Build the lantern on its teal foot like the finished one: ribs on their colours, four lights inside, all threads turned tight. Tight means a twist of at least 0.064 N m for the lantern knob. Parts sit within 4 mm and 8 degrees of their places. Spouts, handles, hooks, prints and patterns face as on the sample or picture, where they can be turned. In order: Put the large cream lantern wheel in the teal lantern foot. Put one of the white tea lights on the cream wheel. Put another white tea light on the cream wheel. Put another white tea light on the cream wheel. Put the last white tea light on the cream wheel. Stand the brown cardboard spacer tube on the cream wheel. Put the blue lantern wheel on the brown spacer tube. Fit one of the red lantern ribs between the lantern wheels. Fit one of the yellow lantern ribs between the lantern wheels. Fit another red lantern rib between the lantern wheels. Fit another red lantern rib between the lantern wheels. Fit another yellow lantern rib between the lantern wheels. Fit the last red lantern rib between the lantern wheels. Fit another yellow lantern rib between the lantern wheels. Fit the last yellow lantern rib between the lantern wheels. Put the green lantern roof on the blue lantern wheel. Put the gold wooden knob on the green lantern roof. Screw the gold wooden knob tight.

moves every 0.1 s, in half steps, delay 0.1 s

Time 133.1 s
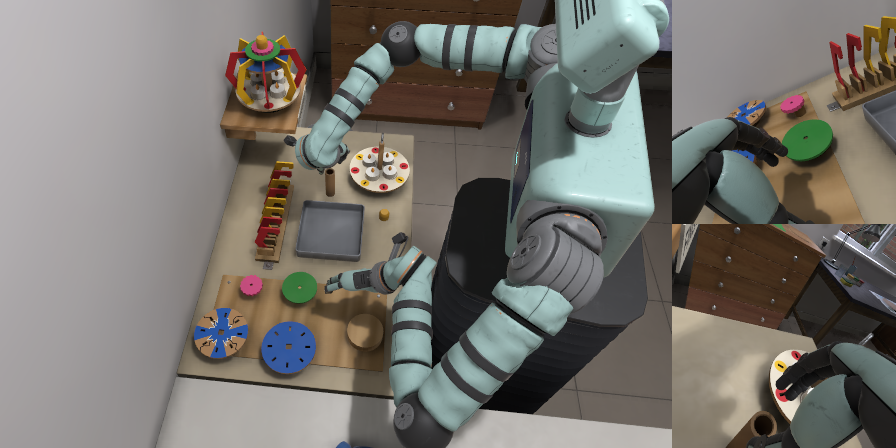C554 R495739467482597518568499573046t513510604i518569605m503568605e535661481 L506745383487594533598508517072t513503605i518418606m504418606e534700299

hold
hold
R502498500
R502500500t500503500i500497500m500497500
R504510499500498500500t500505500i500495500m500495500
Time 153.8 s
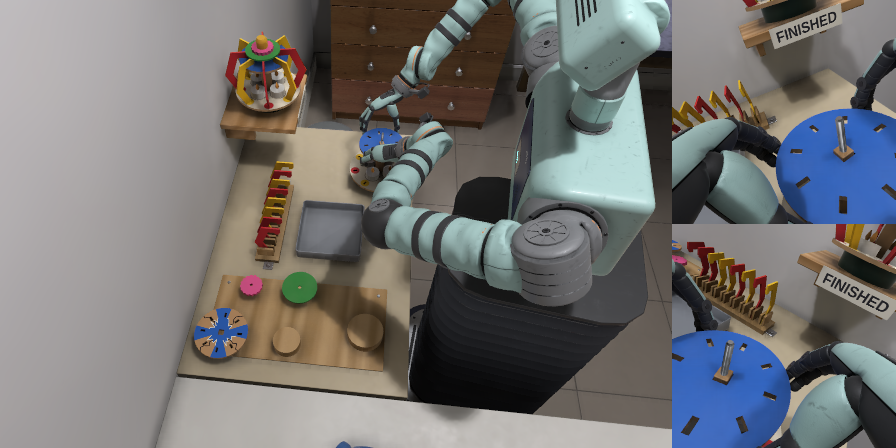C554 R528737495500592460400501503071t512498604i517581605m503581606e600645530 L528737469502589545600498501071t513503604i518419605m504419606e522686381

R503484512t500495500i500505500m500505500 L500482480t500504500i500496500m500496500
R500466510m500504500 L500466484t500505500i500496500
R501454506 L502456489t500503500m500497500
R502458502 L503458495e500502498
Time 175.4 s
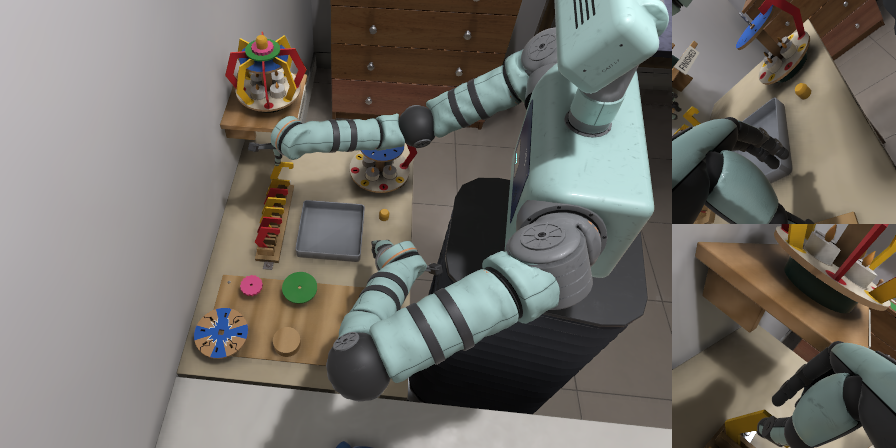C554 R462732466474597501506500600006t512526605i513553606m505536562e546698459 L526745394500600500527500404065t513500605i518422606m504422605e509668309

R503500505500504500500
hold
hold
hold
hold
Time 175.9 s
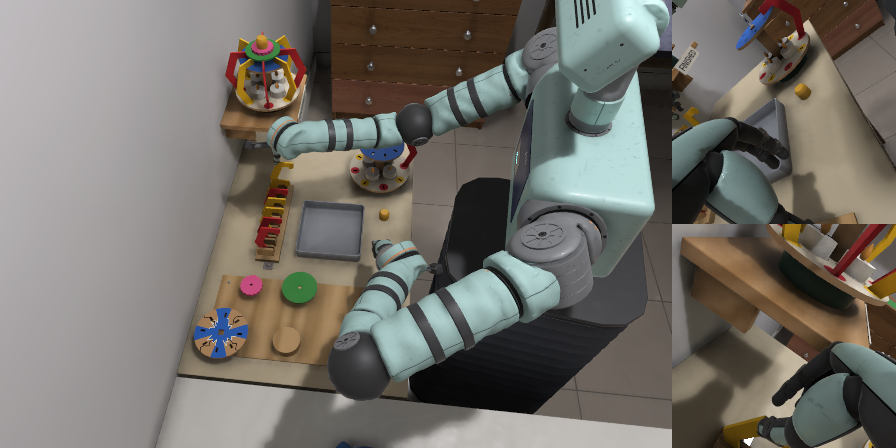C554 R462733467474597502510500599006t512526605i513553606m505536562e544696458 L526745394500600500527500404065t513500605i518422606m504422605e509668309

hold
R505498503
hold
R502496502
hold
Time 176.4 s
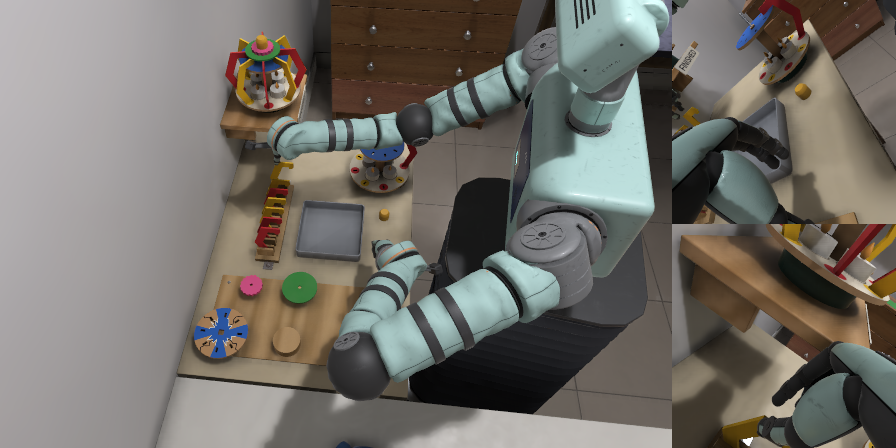C554 R462733468475597502510500599006t512526605i513553606m505536562e544696458 L526745394500600500527500404065t513500605i518422606m504422605e509668309

hold
R504508501t500506500i500493500
R506518501
R506518501t500506500i501492500
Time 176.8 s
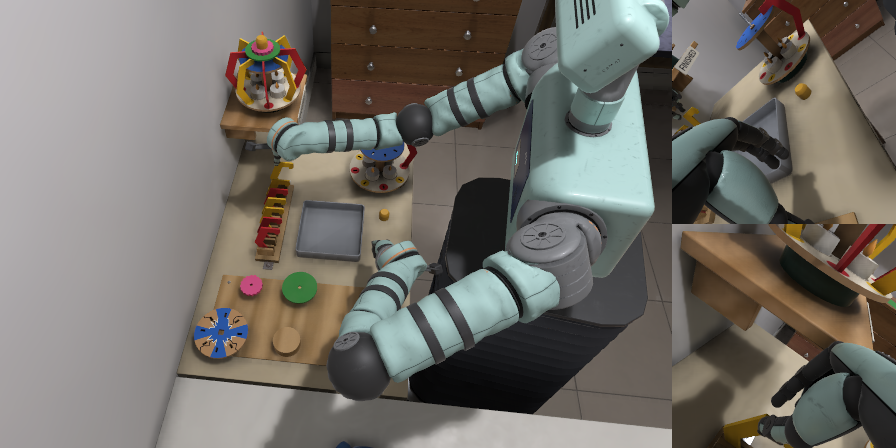C554 R462735468475597503510500599002t512529605i513550606m505536562e544696458 L526745394500600500527500404065t513500605i518422606m504422605e509668309

R504514501t500506500i501493499
R504506501
Rt501505498i501494498
Rt501508497i501492497m500500497
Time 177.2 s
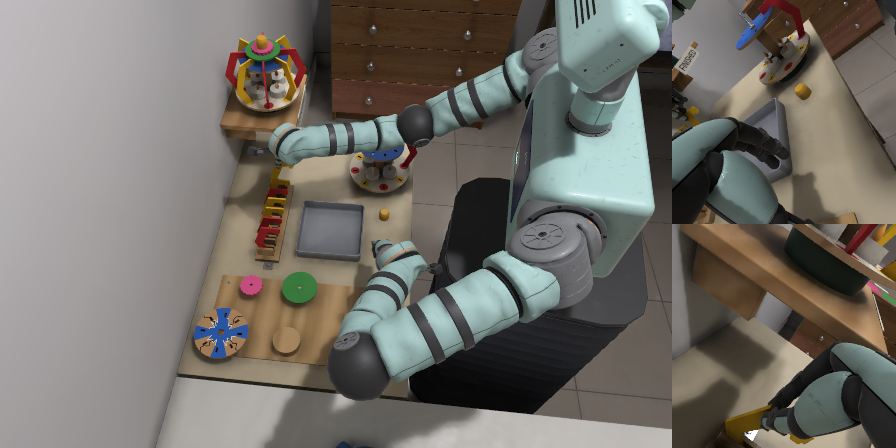C554 R462737468475597503510500599000t512532606i514545606m505536562e545697458 L526745394500600500527500404065t513500605i518422606m504422605e509668309

hold
Rt501510497i502491497
Rm500500497
hold
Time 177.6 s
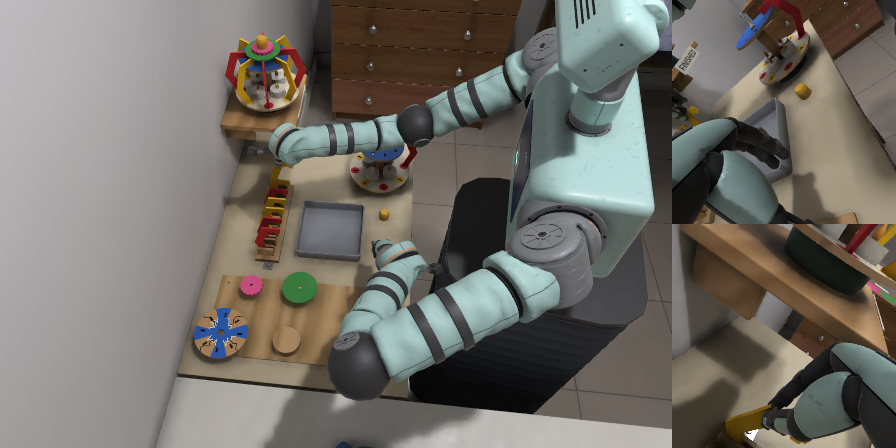C554 R462738468475597502510500599000t513533605i514545606m505536559e545697458 L526745394500600500527500404065t513500605i518422606m504422605e509668309

hold
Ri501490497m499499499
Rt500508497i500492497
Rm499499499
Rm500499499
Rt501508498m500499499
Rm500499499
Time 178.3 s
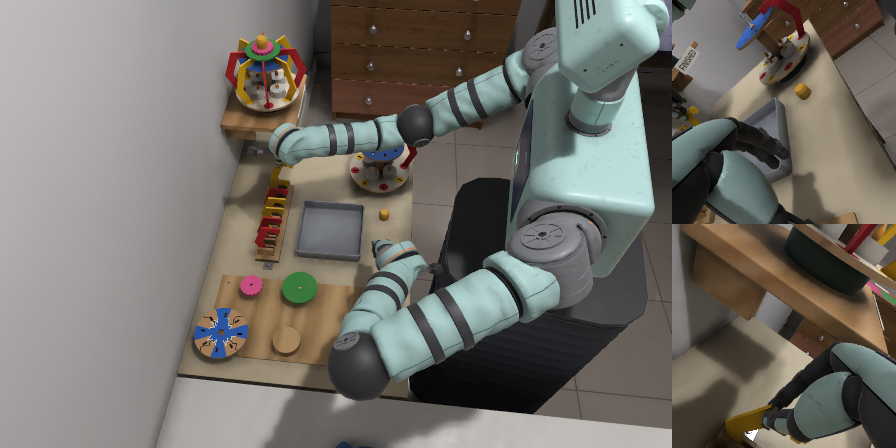C554 R462738468475597502510500599000t512533605i514545606m505535556e545697458 L526745394500600500527500404065t513500605i518422606m504422605e509668309

hold
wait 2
R502488502
R502476502
R504460499
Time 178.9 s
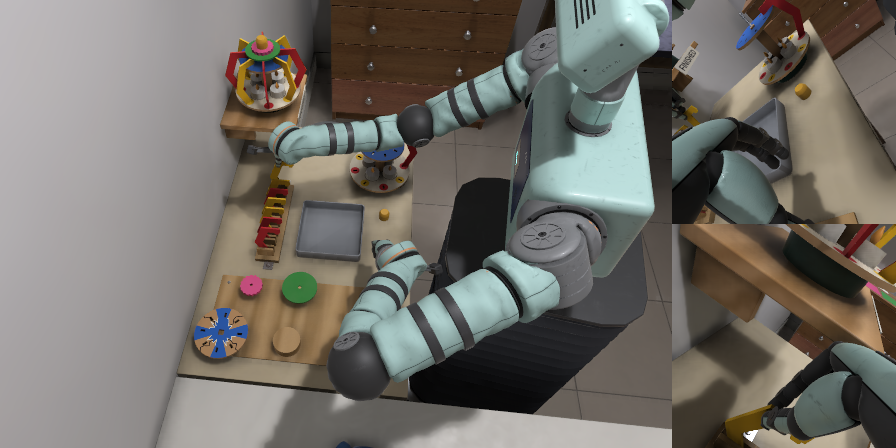C554 R462737468475597502510500599000t512533605i514545606m504535555e545697458 L526745394500600500527500404065t513500605i518422606m504422605e509668309

R506448499500498500500
R514442497500486500500
R525442494500472502500e525528521
R545450492502454502500e545548537
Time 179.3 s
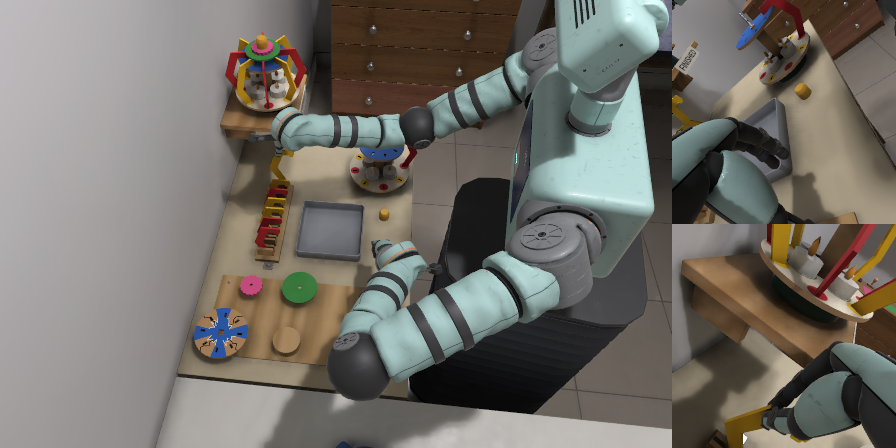C554 R464725467474597500503500600000t512533605i514545606m504535555e546698458 L526745394500600500527500404065t513500605i518422606m504422605e509668309

R565460488502440500500e559558546
R578472483502434500500e569556554
R584478482502430500500e573542570
R586484483502428500500e575530582
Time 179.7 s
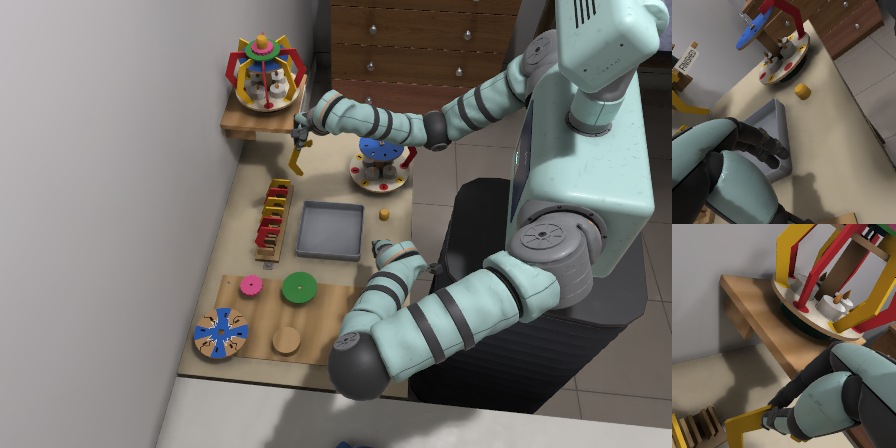C554 R478717463475596490459498591000t512533605i514545606m504535555e558710467 L527745394500600500527500404065t513500605i518422606m504422605e509668309

R589490485502430500500e576520584
R589496487500430500500
R589498487500428500500
R590500489500428500500
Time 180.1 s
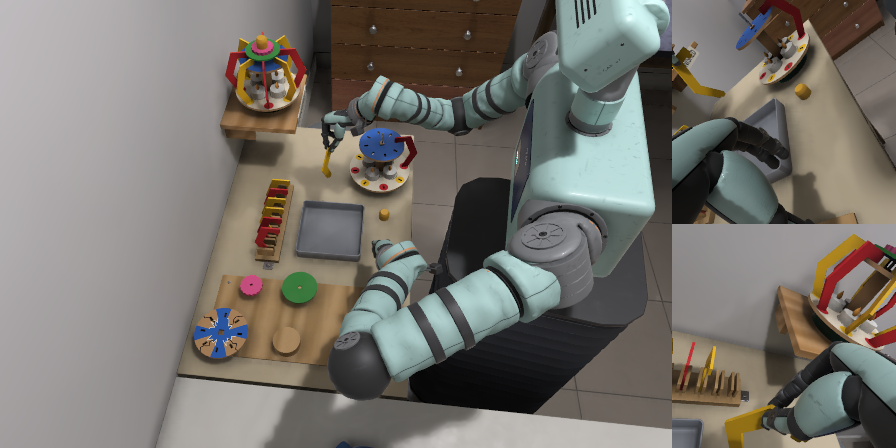C554 R495716460481596482422496563000t512533605i514545606m504535555e576715485 L527745394500600500527500404065t513500605i518422606m504422605e509668309

R588502491500430500500
R589506495498430500500
R588508499498428500500
R587514505498428500500
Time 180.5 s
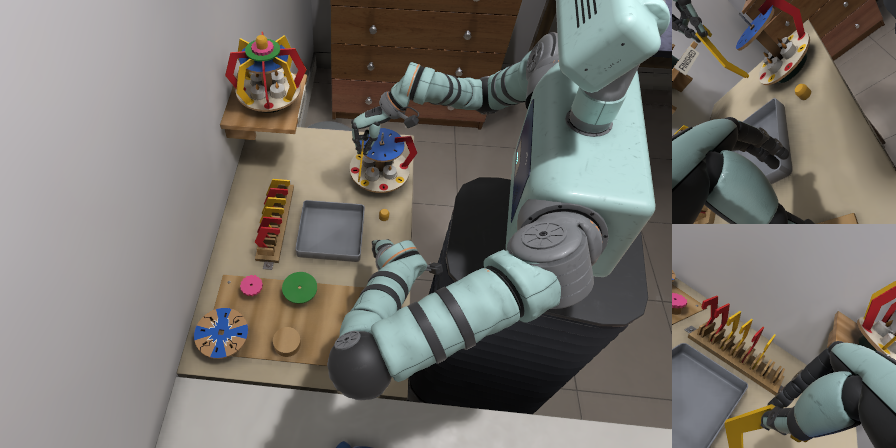C554 R517717458493596475400495508000t512533605i514545606m504535555e595712501 L527745394500600500527500404065t513500605i518422606m504422605e509668309

R583518513498430500500
R577524524498430498500
R569530534498430500500
R555534543498434500500e541470520
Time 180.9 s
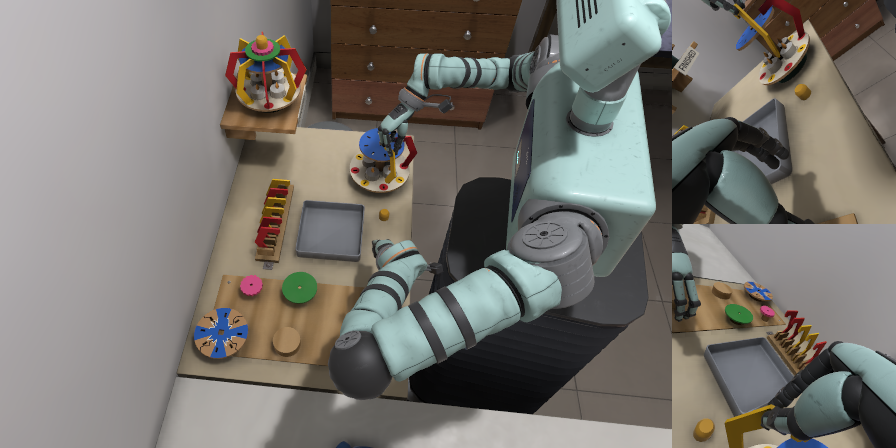C554 R535722462506596474410494456000t512533605i514545606m504535555e614704512 L527745394500600500527500404065t513500605i518422606m504422605e509668309

R540534544498444500500e517482511
R524526536498460500500
R511516522498476500500
R504506509500488498500
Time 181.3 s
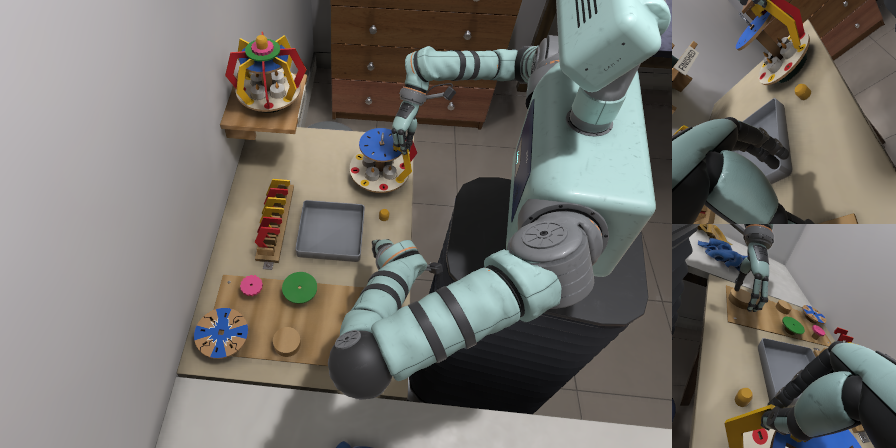C554 R542729470514596477432492427000t512533605i514545606m504535555e620699515 L527745394500600500527500404065t513500605i518422606m504422605e509668310

hold
hold
hold
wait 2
R502500498
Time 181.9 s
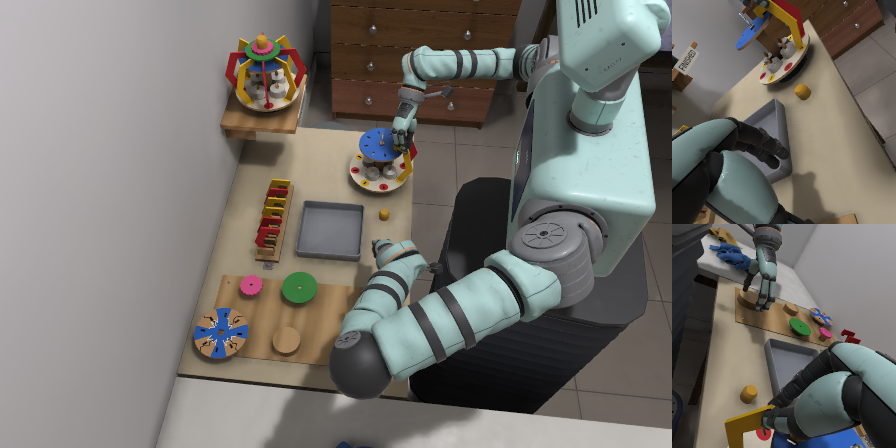C554 R543729471516596477435493425000t512533605i514545606m504535555e619698515 L527745394500600500527500404065t513500605i518422606m504422605e509668310

hold
R502498498
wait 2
R500496498504500499500
R500496498506502499500
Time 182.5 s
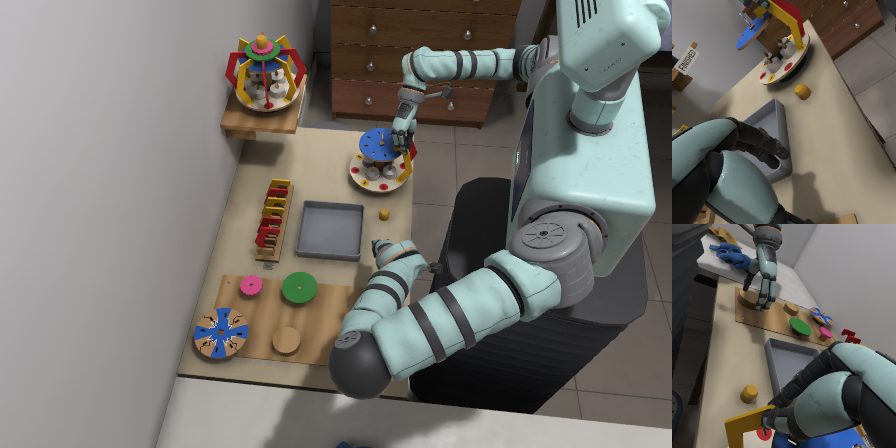C554 R543730471516596477435493425000t512533605i514545606m504535555e619699515 L527745394500600500527500404065t513500605i518422606m504422605e509668310

R502498498505502497500
R502498498505500497500
hold
hold
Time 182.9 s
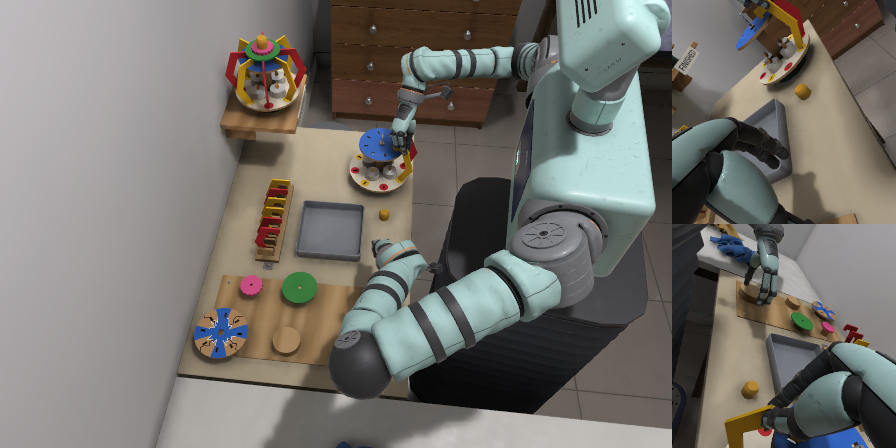C554 R542730471518597481434497425000t512533605i514545606m504535555e618698516 L527745394500600500527500404065t513500605i518422606m504422605e509668310

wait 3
R502500500
R502504500
R502506498
R503506497
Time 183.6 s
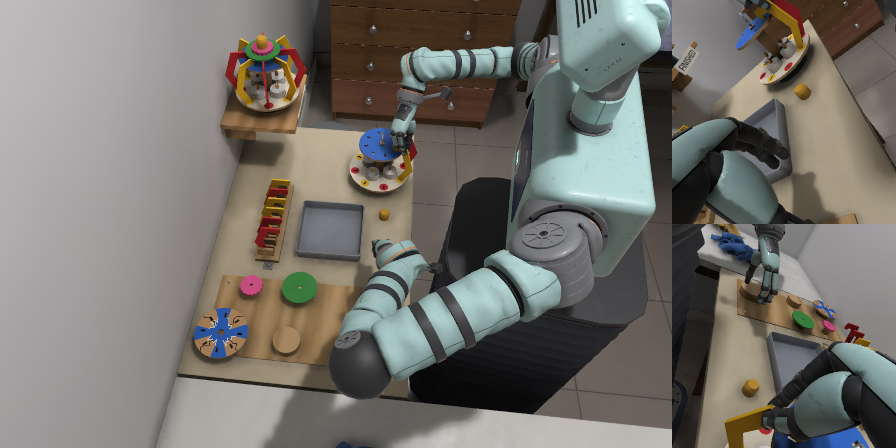C554 R542731471518597481434498425000t512533605i514545606m504535555e618698516 L527745394500600500527500404065t513500605i518422606m504422605e509668310

R504506499
R502504500
hold
hold
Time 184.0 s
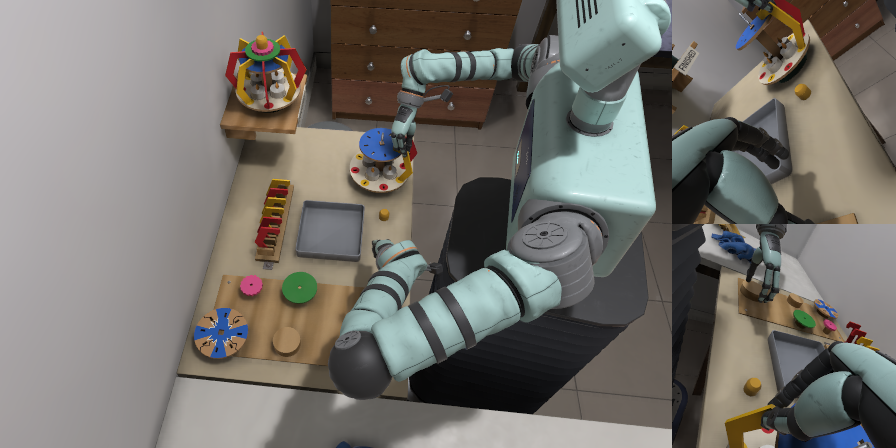C554 R543732471518597481434498425000t512533605i514545606m504535555e618698515 L527745394500600500527500404065t513500605i518422606m504422605e509668310

Rt501506498i501494498m500499499
R502498500t500502499i500498499m500500499
Rt500499500i500501500m500501500
Rt500499500i500501500m500500501
Rt500498500i500502500
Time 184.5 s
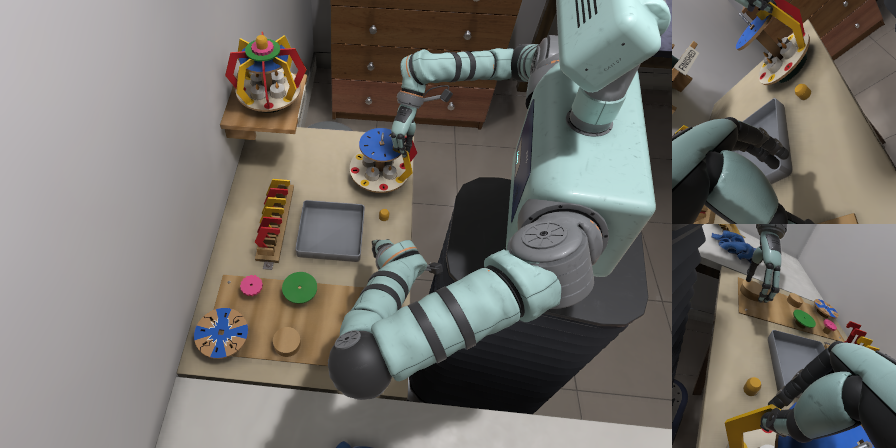C554 R543732471518597481434498425000t512531605i514546606m505535555e618698515 L527745394500600500527500404065t513500605i518422606m504422605e509668310

R502496498t500498500i500503500
R502490498t500495500i499506500m500500501
R500484498t500495500i499506500m500501503
R497476495500500502500
R490468490503498503500m501500502
